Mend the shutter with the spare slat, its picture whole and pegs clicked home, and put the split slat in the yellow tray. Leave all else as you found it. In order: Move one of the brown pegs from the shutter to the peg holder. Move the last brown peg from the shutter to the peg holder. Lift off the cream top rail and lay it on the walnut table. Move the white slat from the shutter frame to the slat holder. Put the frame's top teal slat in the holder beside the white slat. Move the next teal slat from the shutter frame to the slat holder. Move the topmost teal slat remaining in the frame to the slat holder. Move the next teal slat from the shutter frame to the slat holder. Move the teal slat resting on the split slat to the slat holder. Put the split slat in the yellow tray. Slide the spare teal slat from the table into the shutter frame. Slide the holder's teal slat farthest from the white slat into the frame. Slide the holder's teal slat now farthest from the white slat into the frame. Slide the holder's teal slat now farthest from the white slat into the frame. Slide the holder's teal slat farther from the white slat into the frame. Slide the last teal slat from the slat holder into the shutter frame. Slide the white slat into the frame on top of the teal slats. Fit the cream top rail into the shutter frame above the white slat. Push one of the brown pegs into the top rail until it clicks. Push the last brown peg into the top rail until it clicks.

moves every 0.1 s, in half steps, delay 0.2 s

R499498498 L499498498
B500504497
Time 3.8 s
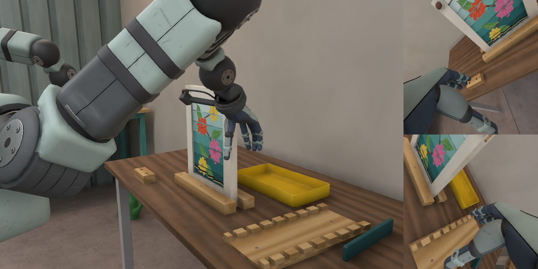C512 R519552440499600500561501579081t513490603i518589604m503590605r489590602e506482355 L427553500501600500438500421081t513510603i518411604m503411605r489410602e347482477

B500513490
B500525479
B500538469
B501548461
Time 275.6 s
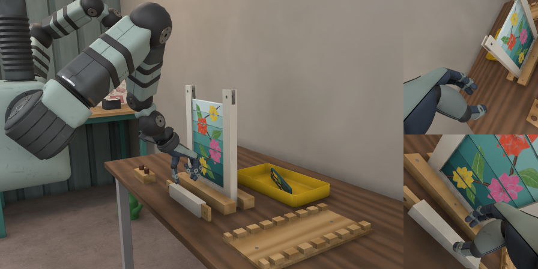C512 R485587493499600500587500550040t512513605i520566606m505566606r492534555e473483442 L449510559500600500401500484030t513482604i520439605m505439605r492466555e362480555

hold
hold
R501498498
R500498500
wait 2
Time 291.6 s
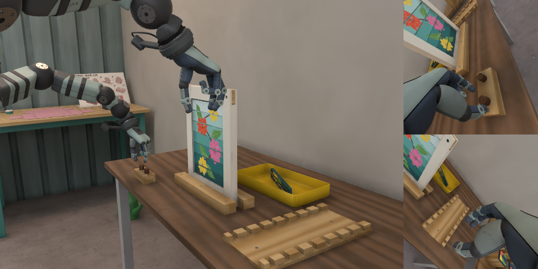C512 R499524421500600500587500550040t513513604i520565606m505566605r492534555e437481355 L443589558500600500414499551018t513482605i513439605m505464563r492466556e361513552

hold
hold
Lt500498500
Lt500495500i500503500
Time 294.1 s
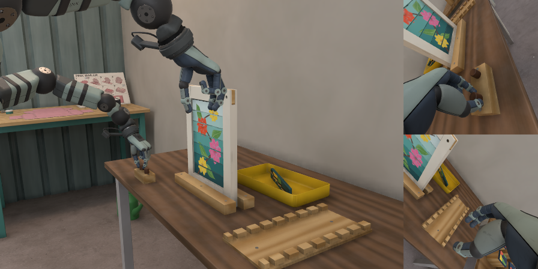C512 R499524421500600500587500550040t513513604i520565606m505566605r492534555e437481355 L443594558500600500414500551004t513471604i514446605m505463554r492466549e362516552

L498492499
L498472499r500499499
L500452497501502498500
L503438485506504495500
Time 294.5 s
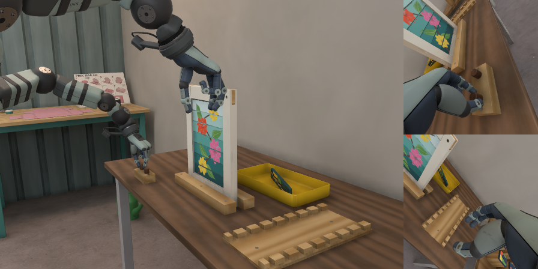C512 R499524421500600500587500550040t513513604i520565606m505566605r492534555e437481355 L443593558500600500414500551004t513471604i514446605m505462553r492465547e362516552

L510432473513504489500
L518436459519506481500
L525444446523508475500e476480499
L527448443526510472500
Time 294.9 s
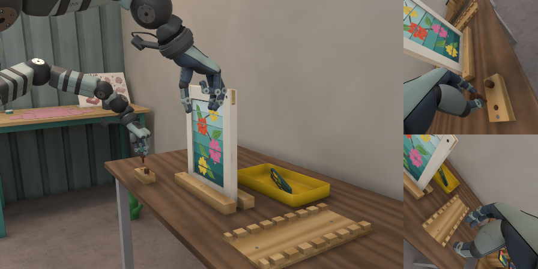C512 R499524421500600500587500550040t513513604i520565606m505566605r492534555e437481355 L445580555506600506415502553004t513471604i514446605m505462553r492464547e359509551

L527450443527510473500
L527450443526510474500
L528450441526510474500
L530450442526510472500
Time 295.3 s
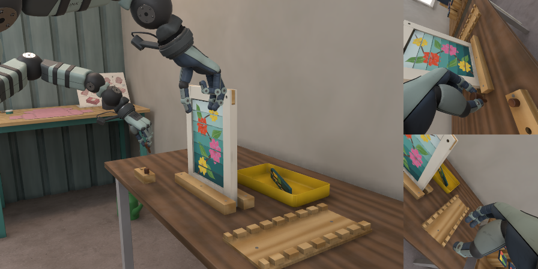C512 R499524421500600500587500550040t513513604i520565606m505566605r492534555e437481355 L451569543526593524420507560004t513471604i514446605m505462553r492464547e354504551

L531450441526510472500
L532452439527510473500
L534452436527510473500e528484486
L537454433524510473500e537486483
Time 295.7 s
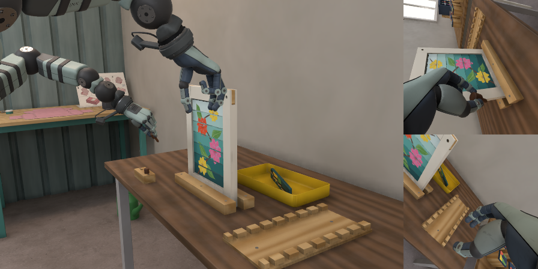C512 R499524421500600500587500550040t513513604i520565606m505566605r492534555e437481355 L459559531546580538426511567004t513471604i514446605m505462553r492464547e355499549

L541458431524510473500e547484477
L546458427527510473500e554482470
L547458425527510473500e559484464
L549458422527510473500e562486459
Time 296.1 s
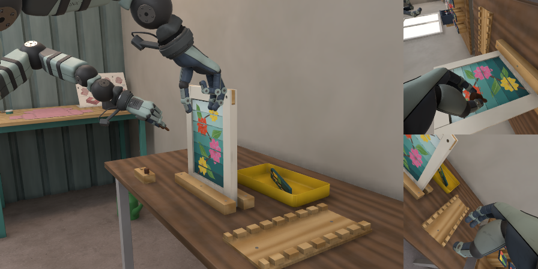C512 R499524420500600500587500550040t513513604i520565606m505566605r492534555e437481355 L468549517563561548434511574004t513471604i514446605m505462553r492464547e362495544

L552458422527510473500e565490456
L553460420526510474500
L553460420524510473500
L552460422526510472500
